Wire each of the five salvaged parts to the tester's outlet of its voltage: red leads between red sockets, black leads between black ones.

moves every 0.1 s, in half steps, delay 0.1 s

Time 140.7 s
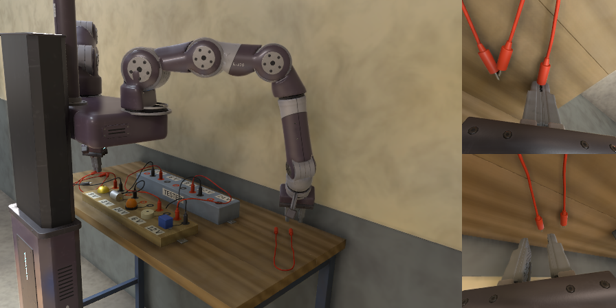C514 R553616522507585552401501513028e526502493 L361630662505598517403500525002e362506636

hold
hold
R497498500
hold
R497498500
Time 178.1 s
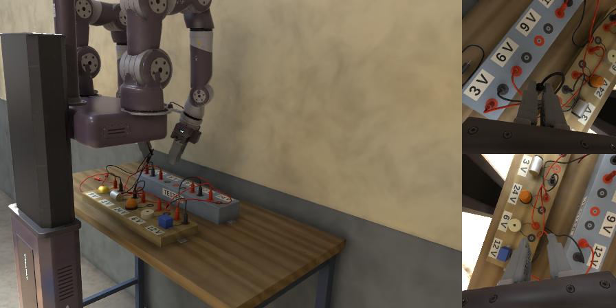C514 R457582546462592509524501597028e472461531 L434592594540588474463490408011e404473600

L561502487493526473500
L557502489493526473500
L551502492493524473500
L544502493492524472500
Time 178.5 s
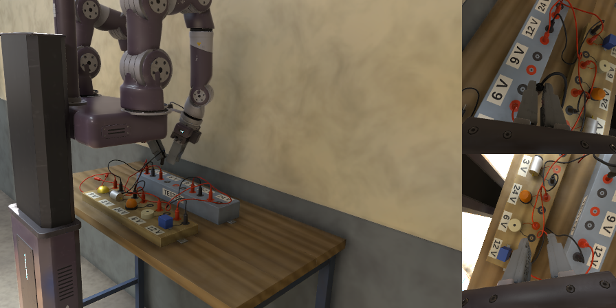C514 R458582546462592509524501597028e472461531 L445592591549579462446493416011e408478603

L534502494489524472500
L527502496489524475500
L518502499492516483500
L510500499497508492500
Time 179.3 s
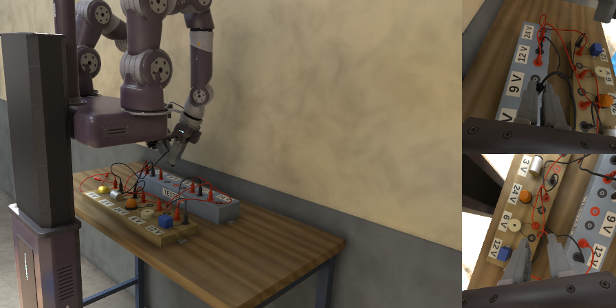C514 R457582546462592509524501597028e472461531 L453593589554564446430499429011e411489609

hold
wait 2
L497498500
hold
hold
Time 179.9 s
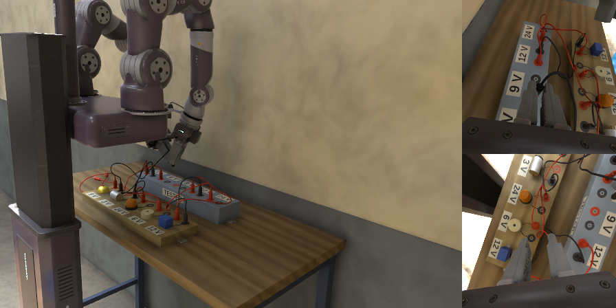C514 R458582546462592509524501597028e472461531 L453593589554564446430499429011e411489609

hold
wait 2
L500498500504504496500
L503498500509512492500
L503498500513518484500
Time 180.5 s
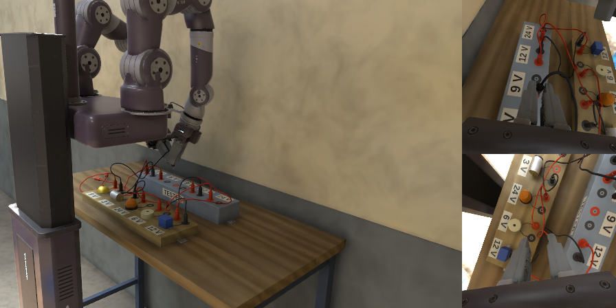C514 R458582546462592509524501597028e472461531 L453593590554564446428502430011e411489609

L504498501517522480500
L504498504520526480500
L506498503520526480500
L507498504520526480500
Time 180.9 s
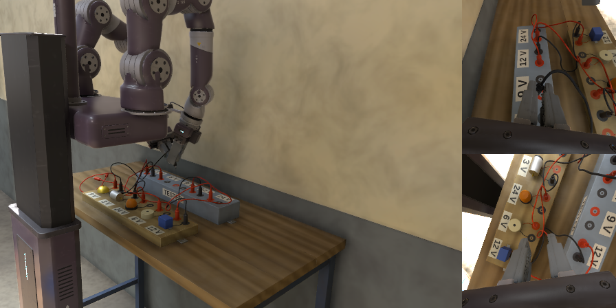C514 R458582546462592509524501597028e472461531 L454593591553564445419521446011e411490609

L507498504520526480500e508496506
L507496504520524480500e508496506
L508496503520524480500e501500496
L508498503520526480500
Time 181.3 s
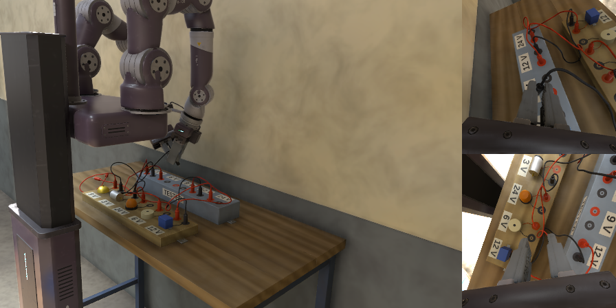C514 R458582546462592509524501597028e473460532 L456593592552564444415540466011e412490609

L507496501520526480500
L507496501520526480500
L507496501520524480500
L507496501520524480500e507494504
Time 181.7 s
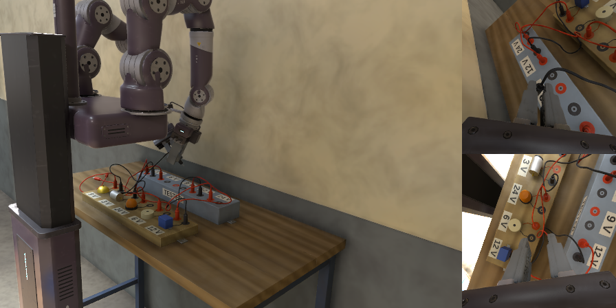C514 R458582546462592509524501597028e472461531 L458592592551565444419558493011e413490607

L506496503520526480500
L507496501520526480500
L507496501520524480500
L506494500520524480500
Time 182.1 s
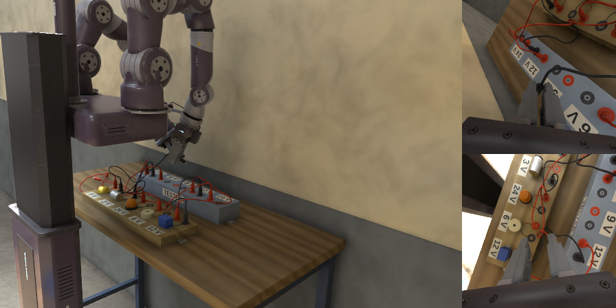C514 R458582546462592509524501597028e473461532 L460592593550566444429568517011e414489607

L506494500518526479500
L506494500518526479500
L506496500520526480500e506496500
L506496500520526480500
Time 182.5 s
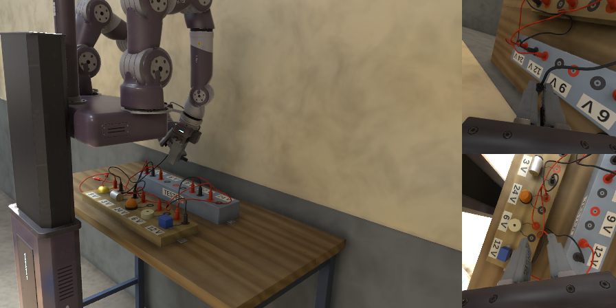C514 R458582546462592509524501597028e473461532 L461591593549566444444574537011e414489606

L506496500520524480500
L506496500520524480500
L506494497520526480500
L506494497520526480500e503496494
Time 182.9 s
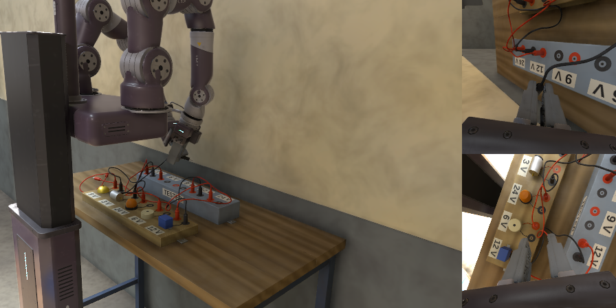C514 R458582546462592509524501597028e473460532 L463590594548568444464573557011e414489605

L506494500520524480500e507494501
L503496500520524480500
L503496500520526480500
L503496497520526480500
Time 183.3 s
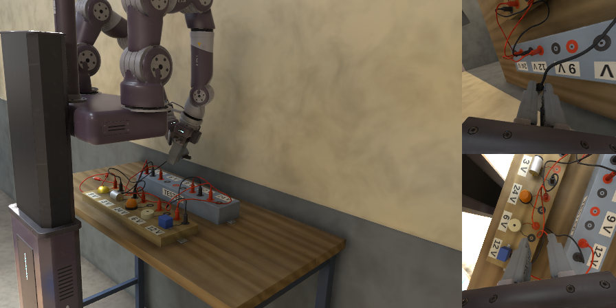C514 R458582546462592509524501597028e473460532 L464590594548569445487567573011e415488605

L503494497520524480500
L503496497520524480500
L504496499520526480500
L503496497520526480500
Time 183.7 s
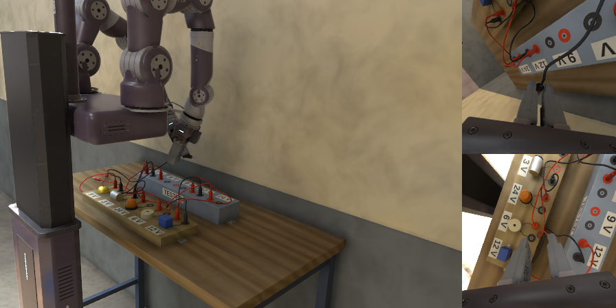C514 R457582546462592509524501597028e473460532 L465589594548570447511556582011e414488603

L503496497520526480500
L501500499520526480500
L501506499520524480500
L500514497518524479500
